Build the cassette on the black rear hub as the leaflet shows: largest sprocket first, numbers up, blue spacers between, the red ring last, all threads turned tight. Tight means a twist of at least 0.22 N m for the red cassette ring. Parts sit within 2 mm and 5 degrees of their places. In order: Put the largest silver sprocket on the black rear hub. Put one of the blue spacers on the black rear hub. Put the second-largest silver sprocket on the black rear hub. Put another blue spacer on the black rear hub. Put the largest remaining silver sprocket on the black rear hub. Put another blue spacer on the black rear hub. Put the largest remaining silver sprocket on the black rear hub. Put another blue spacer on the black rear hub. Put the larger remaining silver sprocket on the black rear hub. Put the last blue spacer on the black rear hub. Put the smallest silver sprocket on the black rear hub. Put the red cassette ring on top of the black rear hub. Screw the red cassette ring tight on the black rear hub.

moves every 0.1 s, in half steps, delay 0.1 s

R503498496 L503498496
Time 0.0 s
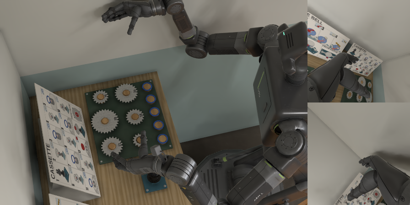C558 R469802521440518422421501561096t515488623i521606624m504606625r487607622l472604602e550866550 L482819409465534588579461547096t515512623i521394624m504394625r487393622l472396602e560860363

R502498498 L502498498 B500504500
B502515500
B505529500
B507542499
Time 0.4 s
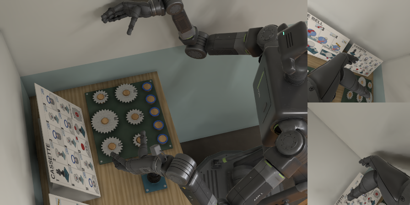C558 R467803519440517422421501561096t515488623i521606624m504606625r487607622l472604602e549865544 L480818407465534587579461547096t515512623i521394624m504394625r487393622l472396602e559860358

B509551500
B511557500
B512559501
B511556500
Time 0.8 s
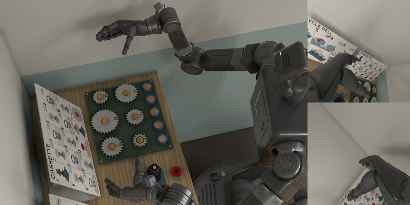C558 R465802495440518422421500561096t515488623i521606624m504606625r487607622l472604602e546865527 L478819383465533588579461547096t515512623i521394624m504394625r487393622l472396602e558860340

B510550500
B508541500
B506530500
B503518502
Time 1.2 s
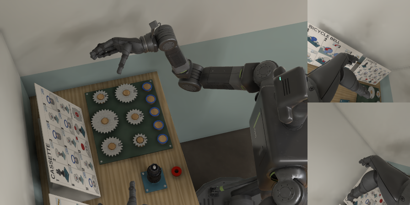C558 R461802478440517422421501561096t515488623i521606624m504606625r487607622l472604602e543866507 L474818366466534588580461546096t515512623i521394624m504394625r487393622l472396602e553860320

hold
hold
hold
hold
